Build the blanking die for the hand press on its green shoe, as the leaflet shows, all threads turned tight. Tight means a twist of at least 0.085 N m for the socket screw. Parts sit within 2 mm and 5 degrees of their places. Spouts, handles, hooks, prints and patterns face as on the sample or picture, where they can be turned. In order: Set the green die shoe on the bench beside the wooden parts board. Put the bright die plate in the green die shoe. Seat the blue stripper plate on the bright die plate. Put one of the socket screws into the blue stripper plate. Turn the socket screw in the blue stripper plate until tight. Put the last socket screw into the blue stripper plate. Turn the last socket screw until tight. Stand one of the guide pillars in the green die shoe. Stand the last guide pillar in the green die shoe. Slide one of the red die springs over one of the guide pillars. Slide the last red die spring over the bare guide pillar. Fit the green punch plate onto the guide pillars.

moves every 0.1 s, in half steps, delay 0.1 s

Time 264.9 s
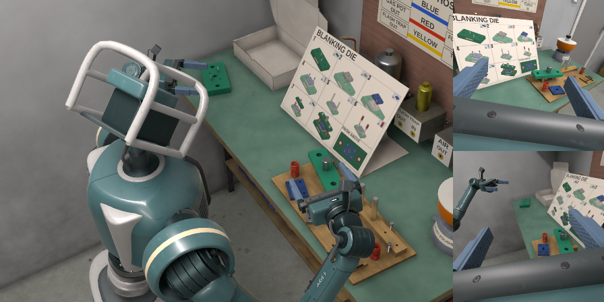C542 R529733485476507597596490525110e504792416 L459748608598508484483504402110e381786560

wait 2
L501502503502498501500
L503504508504496502500
L505506513507494503500
L507508518512490503500
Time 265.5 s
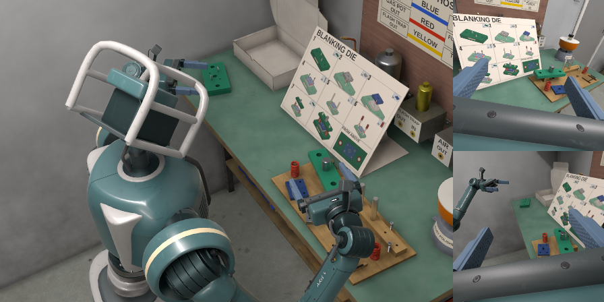C542 R529733485476507597596490525110e504792416 L460748609599509486485506401110e381786560

L510510524514488504500
L511512531516486504500
L511514535519484506500
L510514539525480508500
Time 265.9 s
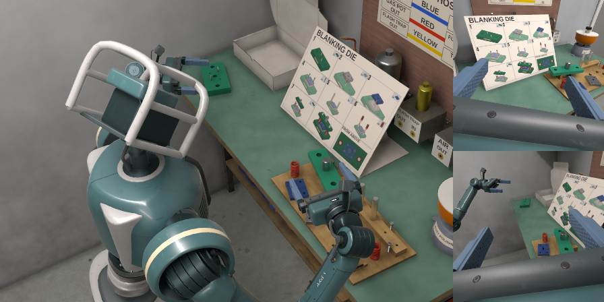C542 R529733485476507597596490525110e504792416 L462751615599513497494517402110e382786561

L509512545528478512500
L508512549529478512500
L506512552534476512500
L503508555538474514500
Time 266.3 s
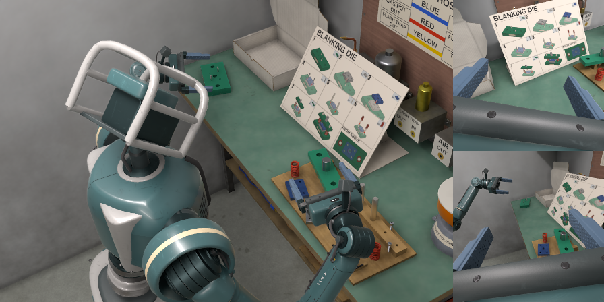C542 R529733485476507597596490525110e504792416 L464754625597520516507539408110e382786562

L501504559541474515500
L499502558543474516500
L494496560544474519500
L492488560548472520500
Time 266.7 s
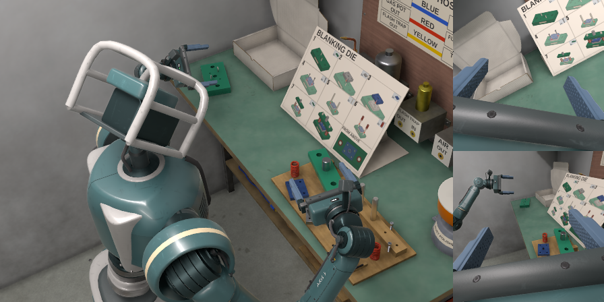C542 R529733485476507597596490525110e504792416 L464755638589521541517567428110e383786563

L491480557550472521500
L491474553552474522500e502494512
L492464551555474523500e499492513
L494458541557476524500e502492512
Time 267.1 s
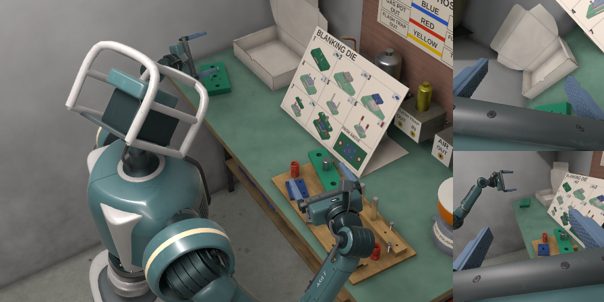C542 R529733485476507597596490525110e505792416 L463750651575513565515592464110e384785565

L498450532560478523500e503494512
L501442522562480524500e505494513
L508438512562482524500e507492514
L516434498565484525500e505492515
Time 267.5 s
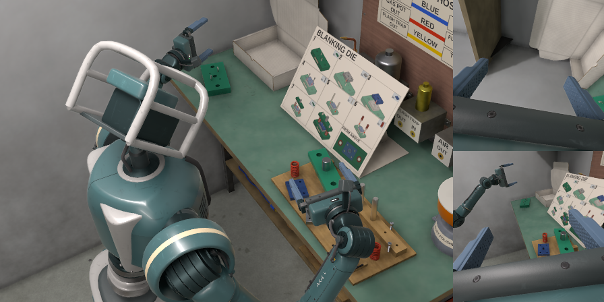C542 R529733485476507597596490525110e505792416 L463738657563492577499599511110e384783568

L524436484568486529500e505492515
L534436471569490531500e505490515
L541442459571494532500e505490515
L550450447573496533500e505490515
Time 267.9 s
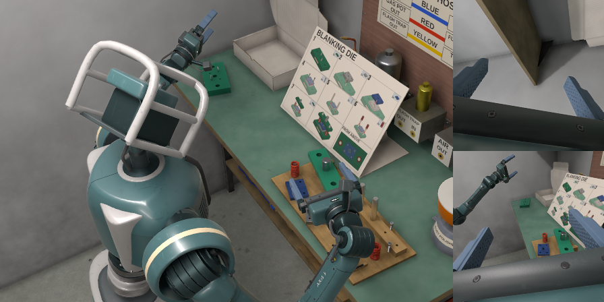C542 R529733485476507597596490525110e505792416 L469724653562466571477578558110e385781572

L559462436571500537500
L565476428571502538500
L569494423571504538500
L573510420572506541500e505488515
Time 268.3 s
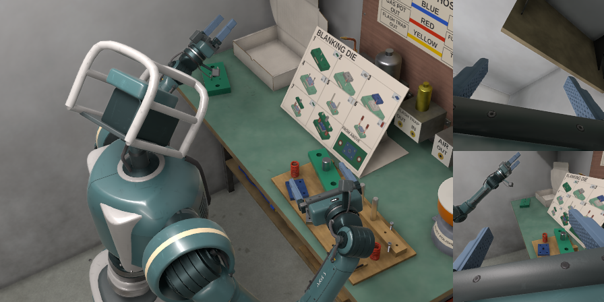C542 R529733485476507597596490525110e504792416 L483716638574451546462527589110e386778575

L570528421570506545500e503486514
L567546424568508546500e503488514
L564560429565508547500e503488514
L556574439562508548500e503486514
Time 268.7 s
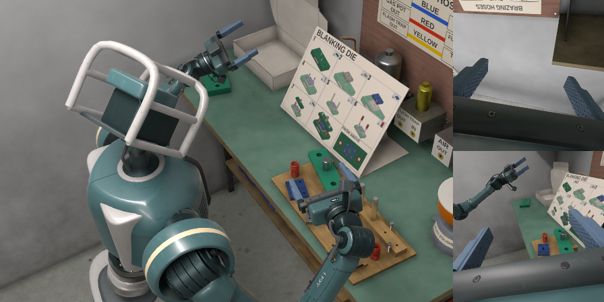C542 R529733485476507597596490525110e504792416 L498724620591462517469465589110e387776578

L548586448560508549500e503486514
L539596460559508551500e503486514
L529600473554506551500e503486512
L517602485552506552500e503486512
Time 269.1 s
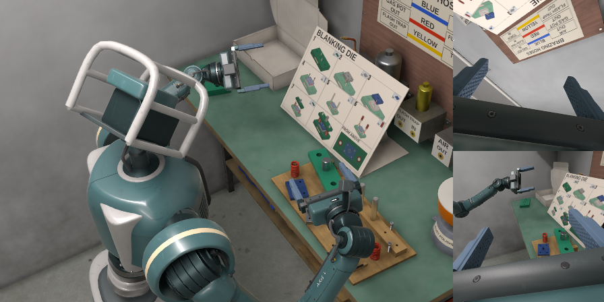C542 R529733485476507597596490525110e505792416 L508744609600495500496422563110e388773581

L508600497549504549500e503486512
L499598508547502548500e501486513
L490592520543500548500e502486512
L482582527539498547500e503486512
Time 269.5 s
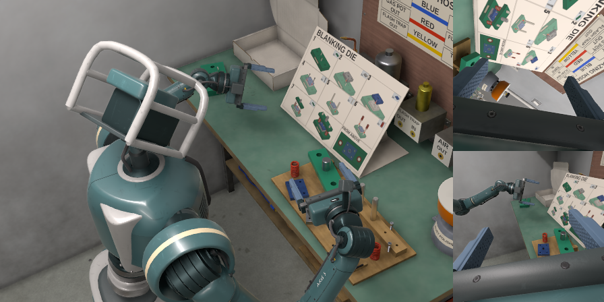C542 R529733485476507597596490525110e505792416 L509766609595532502530409530110e389770583

L477574534538496544500e502486512
L473566539537494542500e501488509
L468554541534494538500e501488507
L465544542531494535500e501490507
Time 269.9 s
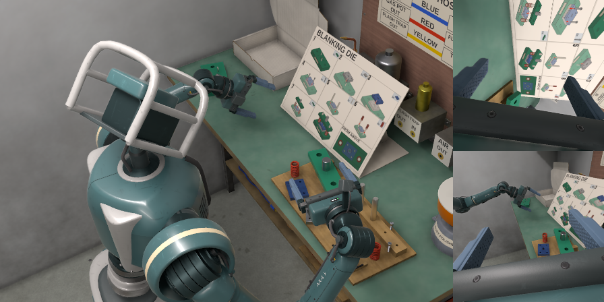C542 R529733485476507597596490525110e505792416 L503781617579558519558419506110e390768586

L465538542528492531500e501490507
L468530541527492529500e501490507
L468522539525492528500e503492508
L470514535522492525500e502494505
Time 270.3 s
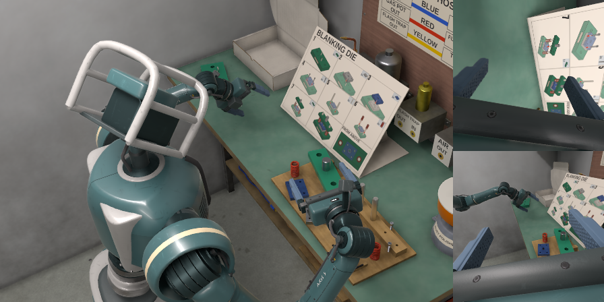C542 R529733485476507597596490525110e504792416 L496789626563569536576435493110e390765587

L472510531520492519500e500494504
L475506529517494516500e500492504
L479504524513494514500e501496503
L483502519512494512500
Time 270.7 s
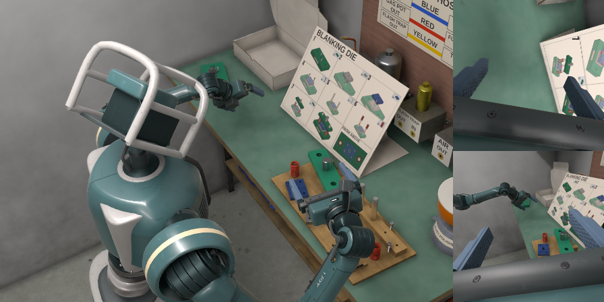C542 R529733485476507597596490525110e505792416 L490791633550571550585448488110e390764588

L486502513509496510500
L490500509506498507500
L495500507
hold
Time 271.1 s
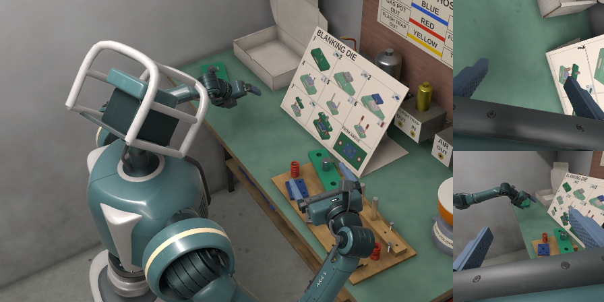C542 R529733485476507597596490525110e504792416 L487791636545571555588454488110e390763589

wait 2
B500501500
B500504500
B500508500
B500513500
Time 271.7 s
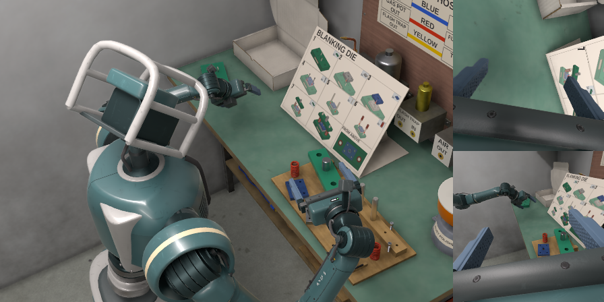C542 R529733485476507597596490525110e504792417 L487791637544571555588454488110e390763590

B501517500
B501521500
B501525500
B501528500
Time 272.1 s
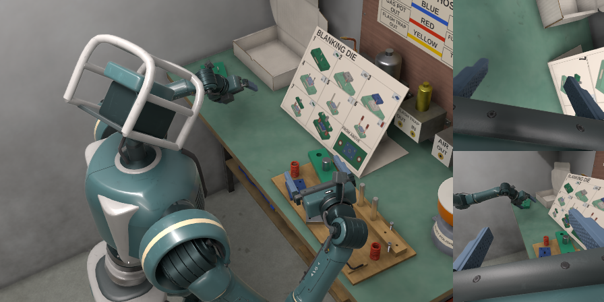C542 R527733492476507597596490525110e502792423 L484791644544571555588454488110e387763596

B501530500
B501532500
B501534500
B501536500
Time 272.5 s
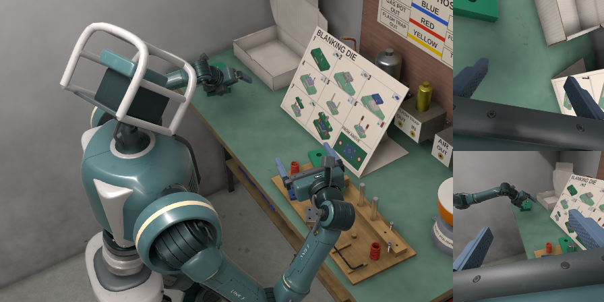C542 R522733505476507597596490525110e497792436 L480791656545571555588454488110e383763609

B501537500
B501537500
B501537501
B501536501
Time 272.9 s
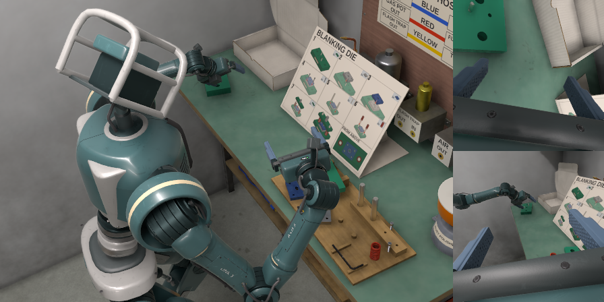C542 R516733520476507597596490525110e491792451 L474791671545571555588454488110e377763624

B501535500
B501533500
B501530500
B501527500
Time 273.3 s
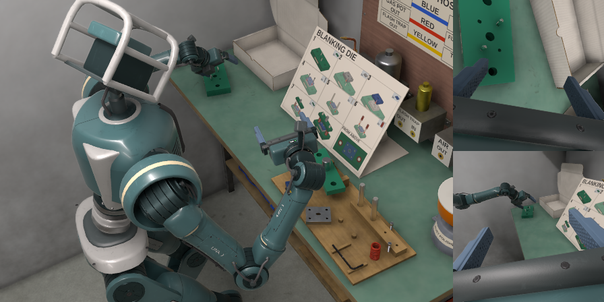C542 R511733535476507597596490525110e486792466 L468791686544571555588454488110e371763639

B500524500
B500521500
B500517500
B501513500
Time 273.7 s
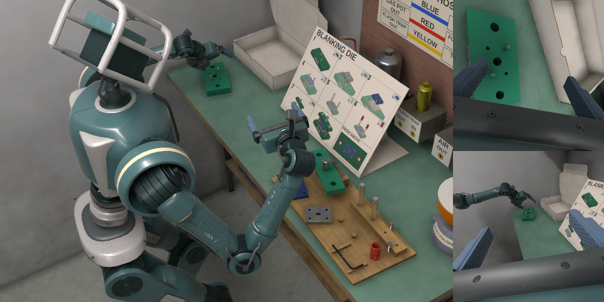C542 R507733545476507597596490525110e482792476 L464791696544571555588454488110e367763649

B501509500
hold
hold
hold
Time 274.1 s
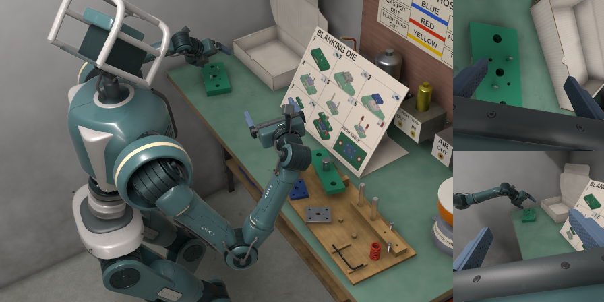C542 R506733549476507597596490525110e481792480 L463791700544571555588454488110e366763653

hold
hold
hold
L500502500499498502500
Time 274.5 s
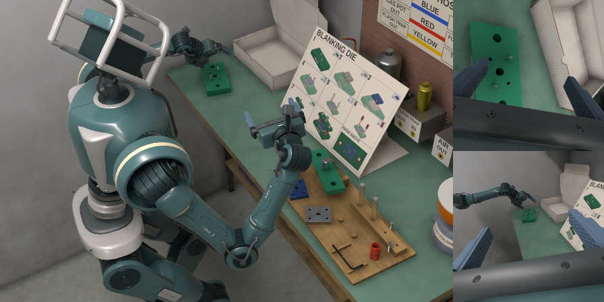C542 R506733549476507597596490525110e481792480 L463791700544571555588454488110e366763653

L497516503495494513500
L495530507492488525500
L492534508490484528500
L491534507490484528500
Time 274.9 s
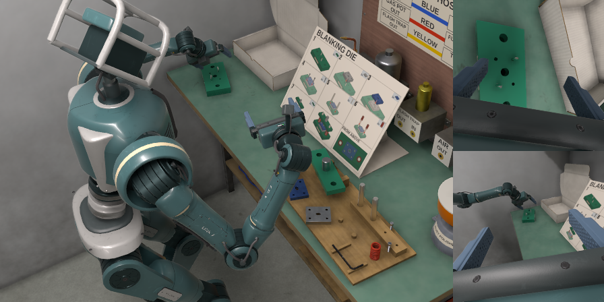C542 R506733549476507597596490525110e481792480 L462795701535576555592462494110e370761655

L491534507489484530500
L493532506489484530500
L494532504490484528500
L493534501488486528500e555508504
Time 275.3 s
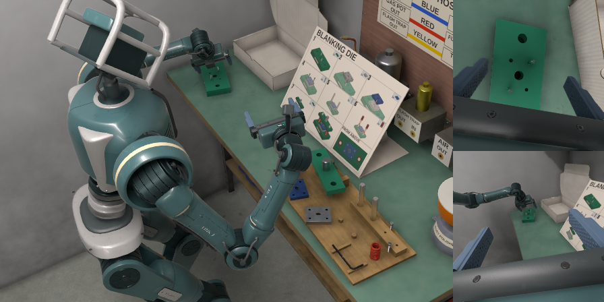C542 R506733549476507597596490525110e481792480 L461802702509585552598484508110e383764657

L494538500491490520500e537498505
L496540500497494512500e520502500
L497538501
L500532500500498500500
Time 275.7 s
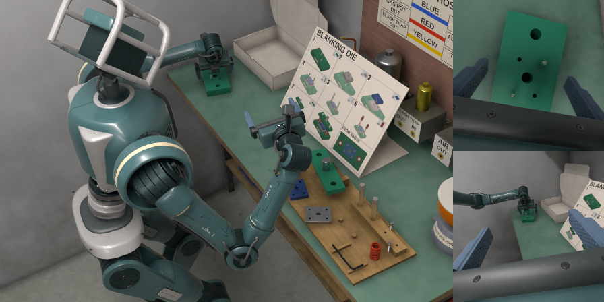C542 R506733549476507597596490525110e481792480 L459810702491588547599501516110e392765657

L500518500
L500504500
hold
L500500500
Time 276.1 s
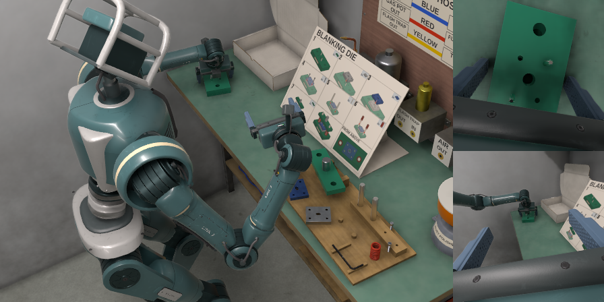C542 R506733549476507597596490525110e481792480 L459815702491588547599501517110e392767656

L500500500500500500460
L500500500500500500460
L500500500500500500460
L500500500500500500460
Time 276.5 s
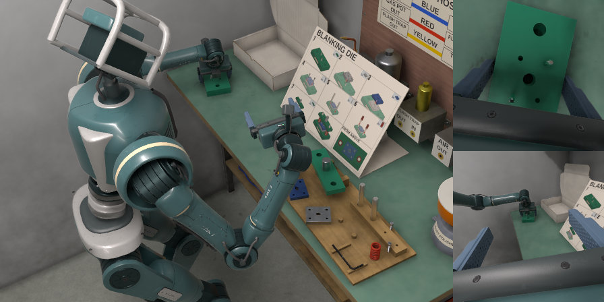C542 R506733549476507597596490525110e481792480 L459815702491588547599501517091e392767656

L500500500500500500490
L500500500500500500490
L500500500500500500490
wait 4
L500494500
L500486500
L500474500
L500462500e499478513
